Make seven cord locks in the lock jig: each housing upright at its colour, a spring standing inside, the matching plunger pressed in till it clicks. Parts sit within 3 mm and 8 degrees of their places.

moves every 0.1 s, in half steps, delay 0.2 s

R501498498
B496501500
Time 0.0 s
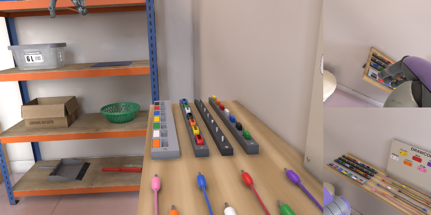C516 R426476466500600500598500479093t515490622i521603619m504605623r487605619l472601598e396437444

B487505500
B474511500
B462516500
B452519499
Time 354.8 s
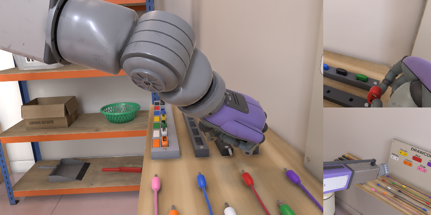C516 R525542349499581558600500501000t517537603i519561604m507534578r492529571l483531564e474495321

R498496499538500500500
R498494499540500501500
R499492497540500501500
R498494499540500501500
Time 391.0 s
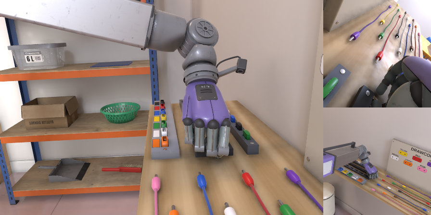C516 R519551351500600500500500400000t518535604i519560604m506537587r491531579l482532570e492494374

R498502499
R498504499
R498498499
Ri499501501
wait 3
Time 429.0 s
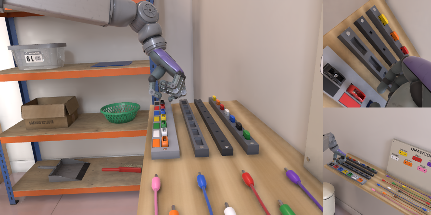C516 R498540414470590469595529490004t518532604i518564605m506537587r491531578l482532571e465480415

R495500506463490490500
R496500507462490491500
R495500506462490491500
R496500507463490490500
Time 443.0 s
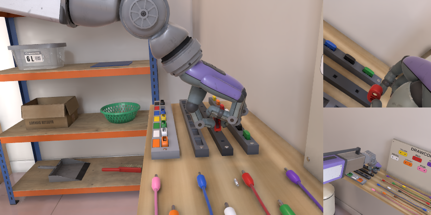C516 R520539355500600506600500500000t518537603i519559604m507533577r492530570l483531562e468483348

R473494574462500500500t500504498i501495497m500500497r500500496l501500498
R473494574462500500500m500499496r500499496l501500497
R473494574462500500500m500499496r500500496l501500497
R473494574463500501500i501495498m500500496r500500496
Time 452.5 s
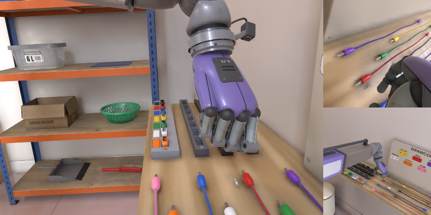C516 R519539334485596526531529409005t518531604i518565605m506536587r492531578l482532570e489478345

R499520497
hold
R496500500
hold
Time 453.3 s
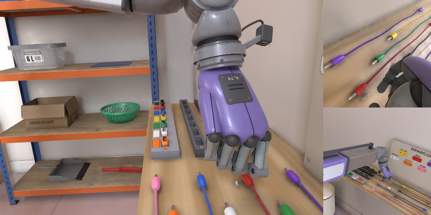C516 R521542329491594533524534409005t518531604i518565605m506536587r492531578l482532570e490481338

R501530498
R498524499
hold
hold
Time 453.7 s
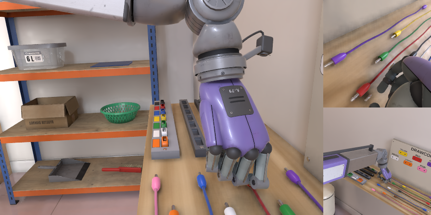C516 R521547329491594533525534409005t518531604i518565605m506536587r492531578l482532570e490485338

hold
hold
R498500499
hold
R498502499
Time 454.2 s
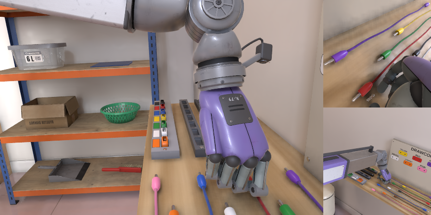C516 R521549329491594533525534409005t518531604i518565605m506536587r492531578l482532570e490486338

R498502499
R498502499
R498502499
R498502499
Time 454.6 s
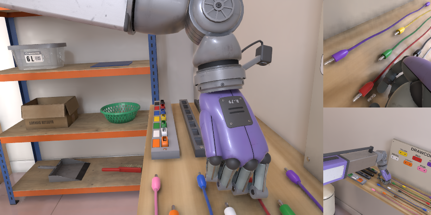C516 R521549329491594533525534409005t518531604i518565605m506536587r492531578l482532570e490487338

R498502499
R498502499
R498502499
R498498499i499501501
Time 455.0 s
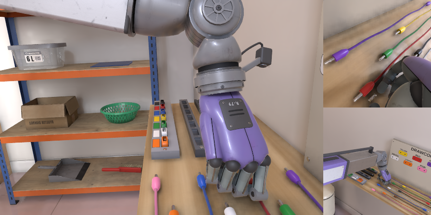C516 R521550329491594533525534409005t518531604i518564604m506536587r492531578l482532570e491487338

hold
hold
R498498499i499502501
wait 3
R498498499
R497496501
R497496505i499502502
R498498508
R498498508
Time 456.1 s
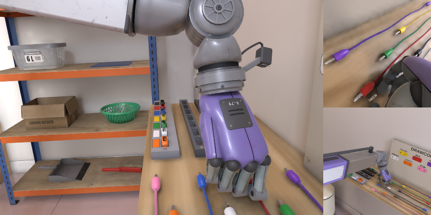C516 R521550329491594533525534409005t518531604i518565605m506536587r492531578l482532570e491487338

R498500508
R499500511i500501500
R499500511
R499500511
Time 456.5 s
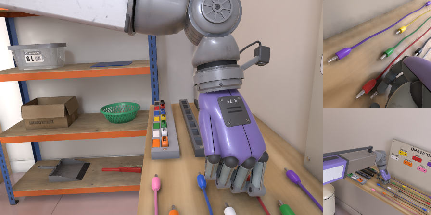C516 R521550331491594533525534409005t518531604i518566606m506536587r492531578l482532570e490487340

R498498508
R498498508i499500500
R498498508
R499498511
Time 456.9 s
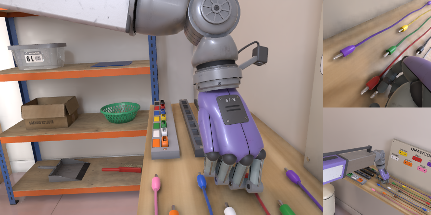C516 R521550333491594533524534409005t518531604i518566605m506536587r492531578l482532570e490487341

R498498508
R498498508i500499500
R498498508
R498498508
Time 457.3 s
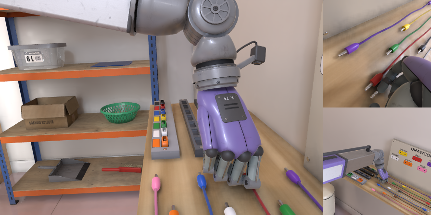C516 R521550335491594533525534409005t518531604i518566605m506536587r492531578l482532570e490487343

R498498508
hold
hold
hold
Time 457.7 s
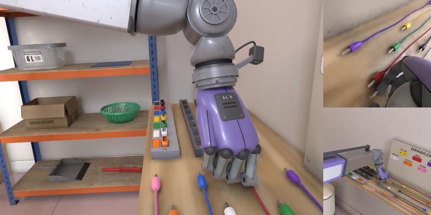C516 R521550337491594533525534409005t518531604i518565605m506536587r492531578l482532570e490487345

hold
hold
R498498504
R499498506
R500498509
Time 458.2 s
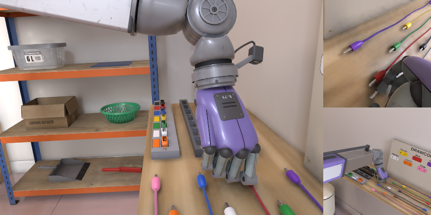C516 R521550337491594533525534409005t518531604i518565605m506536587r492531578l482532570e490487345

R498498508
R498498508
R498498508
R500498509
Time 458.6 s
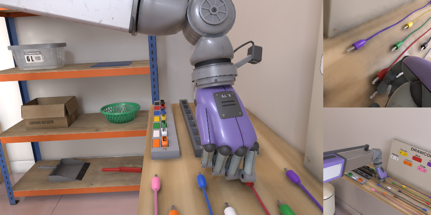C516 R521550339491594533524534409005t518531604i518565605m506536587r492531578l482532570e491487346

R500498509
R498498508
R498498508
R498498508
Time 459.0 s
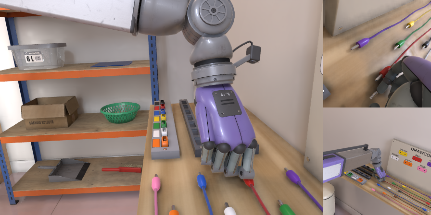C516 R521550341491594533525534409005t518531604i518565605m506536587r492531578l482532570e491487348

R498498508i500500499
hold
hold
hold
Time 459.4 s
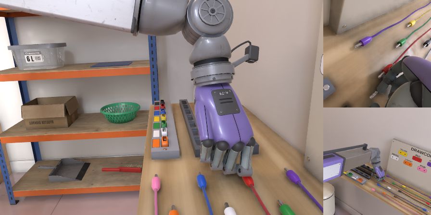C516 R521550342491594533525534409005t518531604i518565605m506536587r492531578l482532570e491487350

R499494497t499502500i500499501
R498488495t499503499i500498500
R499478493t500503499m500500499r500500499l501500500
R498468495t500501500m500501500r499500500
R497462496t500501500r499500500l500500501
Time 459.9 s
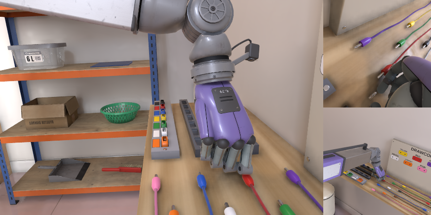C516 R521549342491594533525534409002t517533604i518564605m506536587r492531578l482532570e491486350

R497464496500498500500t500501499i500497499m500500499r500500499l501500500
R499474497497486496500t500499500i500499500m500500501r501500500l500500501
R499488497497472494500t500499500
R499496497496464491500t500502499i500498499m500499499r500499498l501500499
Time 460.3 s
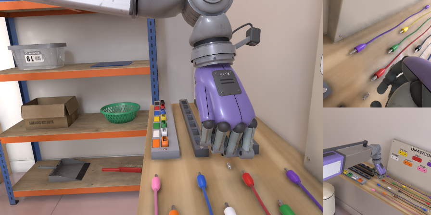C516 R521542342490594533526534410000t517534603i518562604m507536586r491531578l482532570e490481349

R497498496494462490500t500501501i500499500m499500500r499500500l500501500
R497498496494462490500t500501500r500500499
R499498497494462490500t501503499i501497499m500499498r500500498l501500499
R500498496494462490500t500501500i500499500m500500501r501500500l501500501
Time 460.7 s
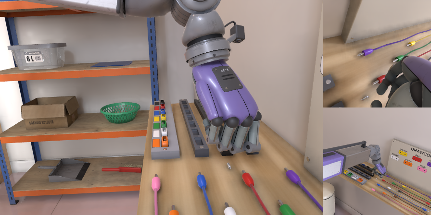C516 R521542341489596527548529417000t517535603i519561604m506536586r491531578l482532570e486480349

R499496497494462490500r500500501
R499496497494464490500t500499501i500501501r500500501
R499498497494464490500
R499498497494462490500i500501500
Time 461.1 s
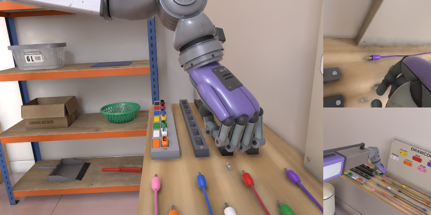C516 R521541340488597519570522432000t518536603i519560604m506536587r492531578l482532570e481481347

R499498497494462490500
R499498497494462490500
R499498497494464490500
R499496497493464492500
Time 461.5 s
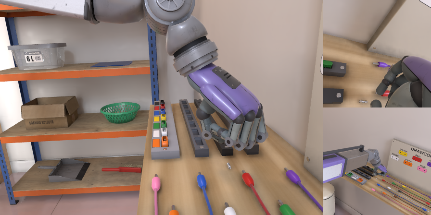C516 R522542340491599512586514451000t518535604i519561604m506536587r492531578l482532570e477482345

R499496497493462492500
R501496498494462490500
R501498498496462491500
R501498498496464491500
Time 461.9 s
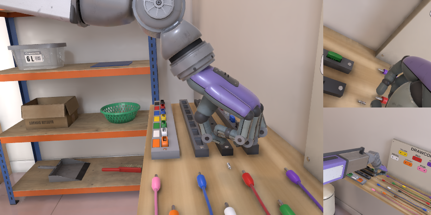C516 R522541339494600505596507475000t518535604i519561604m506536587r492531578l482532570e473483342

R499498497496466491500
R499506497497476494500
R498516499
R498522499
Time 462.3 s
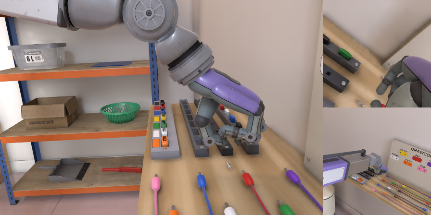C516 R523541339499600502600501496000t518535604i519561604m506536587r492531578l482532570e471484337

R498518499
R498510499
hold
hold
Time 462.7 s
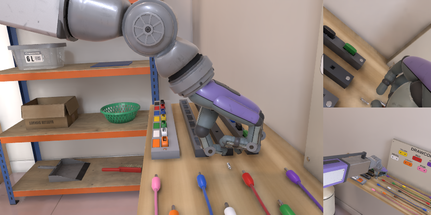C516 R523545339500600501600500501000t518535604i519561604m506536587r492531578l482532570e471488337

hold
R498502499
R497506501
R498508504
R498508504
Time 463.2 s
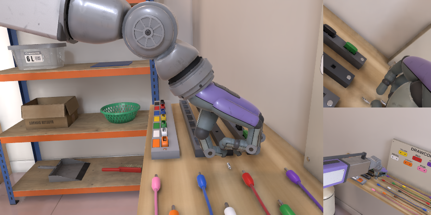C516 R523546339500600501600500500000t518535604i519561604m506536587r492531578l482532570e471489337

R498510504
R497510501
R497510501
R498508499
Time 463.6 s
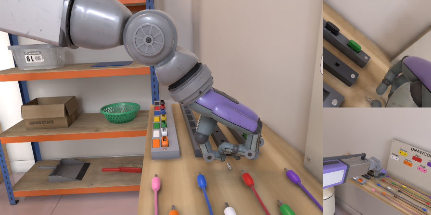C516 R523548340500600501600500500000t518535604i519561604m506536587r492531578l482532570e471490337

R498508499
R498506499
R498506499
hold
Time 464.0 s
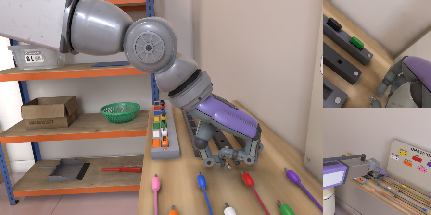C516 R523551340500600501600500500000t518535604i519561604m506536587r492531578l482532570e471492337

R498502499
R498502499
R498504499
hold
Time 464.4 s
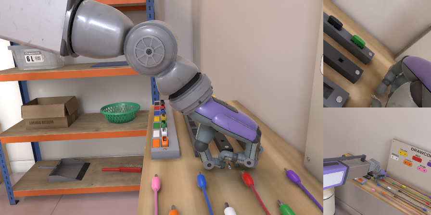C516 R523552340500600501600500500000t518535604i519561604m506536587r492531578l482532570e471493337

R498498499
hold
Ri499500501
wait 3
Rt500502500i500498500
Rt500505500i501496499
Ri501496499
Ri501496499
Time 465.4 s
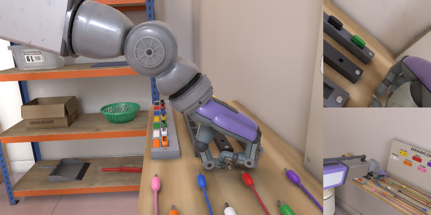C516 R523552340500600501600500500000t518536604i519560604m506536587r492531578l482532570e471493337

Ri501496499
Rt500501500i500496499
Rt500501500
R498500499t500498500i500499500
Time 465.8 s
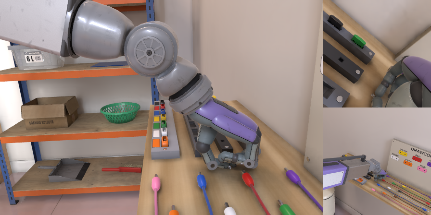C516 R523552340500600501600500500000t518540604i520555603m506536587r492531578l482532570e471494337

Rt500500499i500499499m500499497r500499497l501500498
R498502499m500498496r500499496l501499497
Rt500501499i500498499m501498496l501499496
Rm501499496r500499496l501499497
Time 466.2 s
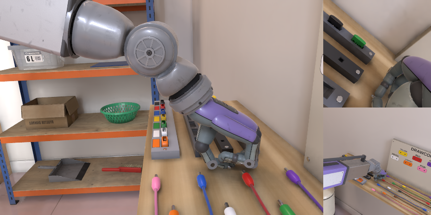C516 R523552340500600501600500500000t518540604i520553602m506536586r492531578l482532570e471494337

Rr500499496l501500497
Rm500499497r500499496
Rm500500497
hold
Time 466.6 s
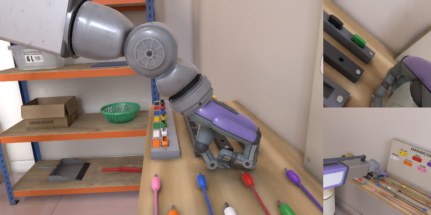C516 R523552340500600501600500500000t518540603i520553602m507534581r492530574l483531566e471494337

hold
R498490499
R498484499
R498478499
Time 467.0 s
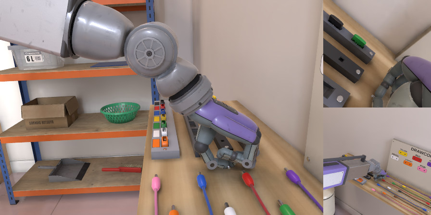C516 R523552340500600501600500500000t518540603i520553602m507534579r492530572l483531564e471494337

R498478499t500502500r500500498
R498474499
R499468497
R499464497
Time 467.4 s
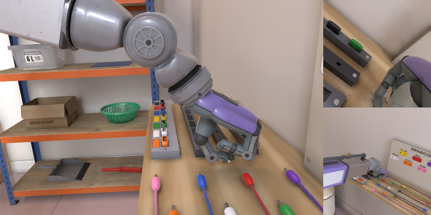C516 R523548340500600501600500500000t518540603i520553602m507534579r492530572l483531564e471491338

R498464499i500498499
R498474499
hold
hold
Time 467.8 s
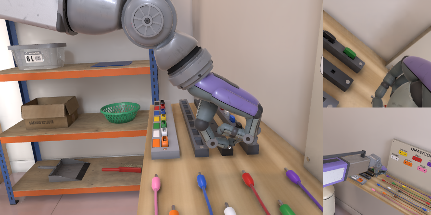C516 R523542340500600501600500500000t517540604i520553602m507534579r492530571l483531564e471486337

hold
hold
R498482499
R496470500498498499500
R491472504487494495500
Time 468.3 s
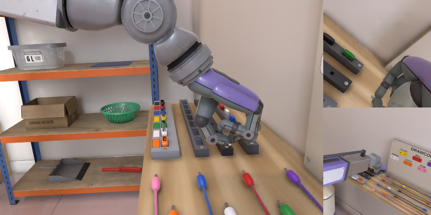C516 R523541340500600501600500500000t517540604i520553602m507534579r492530571l483531564e471485337

R484484510475488492500
R480492512468484488500
R478494511466482487500
R479496514466482487500
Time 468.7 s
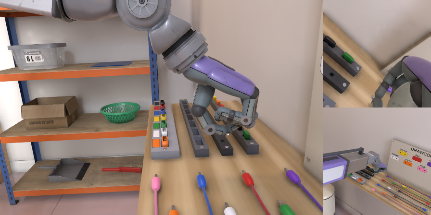C516 R522537341503600493600498505000t517540604i520553602m507534579r492530571l483531564e468481341

R479496514466484487500
R479496514466484487500
R478496511465482489500
R477496513465482489500
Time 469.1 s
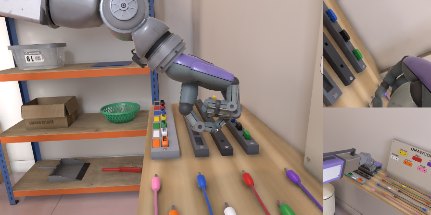C516 R518536343514595471598491518000t517540604i520553602m507534579r492530571l483531564e460483348

R477498513466482487500
R477496513466482487500
R477498513466484487500
R479498514468484488500
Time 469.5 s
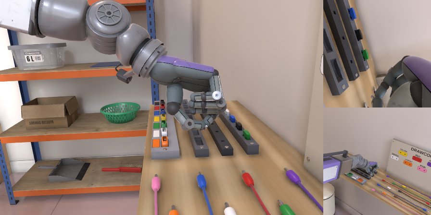C516 R515535345526584452594489532000t517540604i520553602m507534579r492530571l483531564e452487355

R477498513466482487500
R478498511465482489500
R477498513465482489500
R478498511466484487500
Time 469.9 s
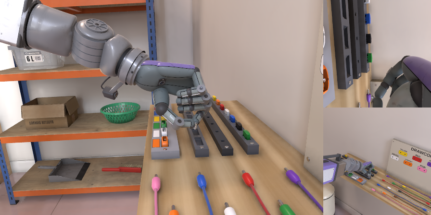C516 R511535347539569439589489545000t517540604i520553602m507534579r492530571l483531564e444491360

R477500513466484487500
R478500511466482487500
R477500513465482489500
R478498511465482489500
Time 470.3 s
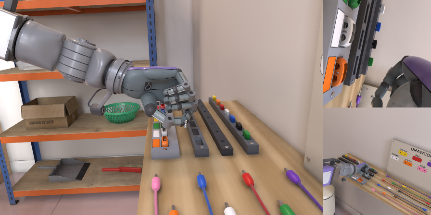C516 R508534349550552431583493555000t517540604i520553602m507534579r492530571l483531564e437497363

R478502511468484488500
R486514506478490491500
R494524503
R498532499
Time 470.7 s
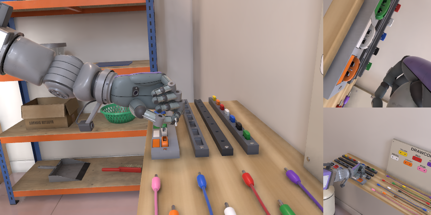C516 R503534352564528428575502567000t517540604i520553602m507534579r492530571l483531564e430503364

R499532497
R499522497
hold
hold
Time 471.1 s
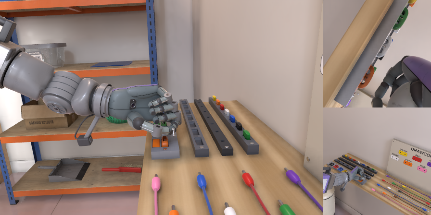C516 R503539353565524428573503568000t517540604i520553602m507534579r492530571l483531564e430509365

hold
R498500499
R498506499
R499510497
R499510497
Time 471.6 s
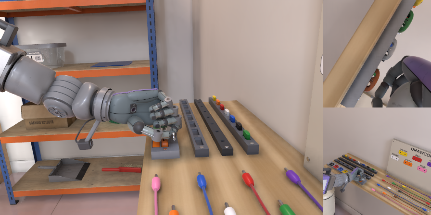C516 R503541353565524428574503568000t517540604i520553602m507534579r492530571l483531564e430510365

R499508497
R498506499
R498506499
R498504499
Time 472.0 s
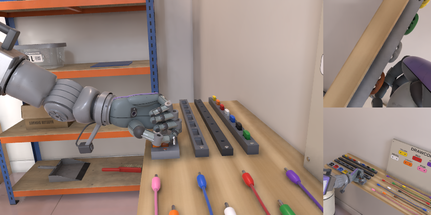C516 R503543353565524428573503568000t517540604i520553602m507534579r492530571l483531564e430512365

R499502497
hold
hold
Rl501500500
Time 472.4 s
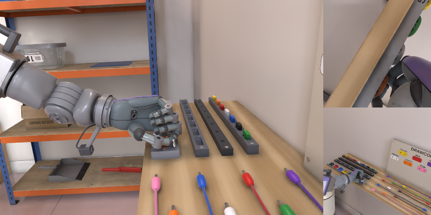C516 R503544353565524428573503568000t517540604i520553602m507534579r492530571l483531564e430513365

Rt500501499i500499499r500500499l501500500
Rt500499500i500501500r500500501l500500501
Rr500500501l500500501
Rt500499500r499500500
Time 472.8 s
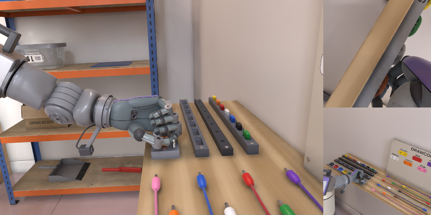C516 R503544353565524428573503568000t517540604i520553602m507534579r492530571l483531564e430513365

Rt500498500i500501500r500500499
Rt500498500i499502501
Rt500495501i499506502m500500501r500501500
Rt500495501i498510502m500501503r500501503l500501502
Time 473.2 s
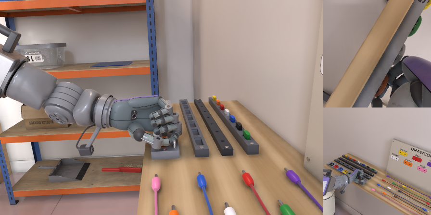C516 R503544353565524428573503568000t517538604i520554602m507534579r492530572l483531564e430513365

Ri498510502r499501503
Rt500499500i499507501m499501503r499501503l500501502
Rm499501503r499501503l500501502
Rm499501503l500501502
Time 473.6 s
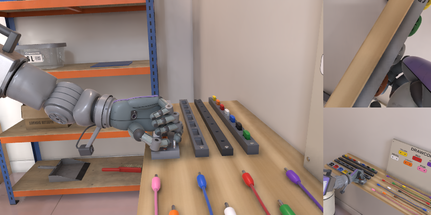C516 R503544353565524428573503568001t517533605i518564605m507535581r492531575l482532566e430513365

Rm500501503r500500502l500501502
Ri500499500l500500504
R498492499i500498500m500501502l500500503
R498484499i500497500m500500502l500500501
R498474499i500497499l500500501
R499468497m500500501
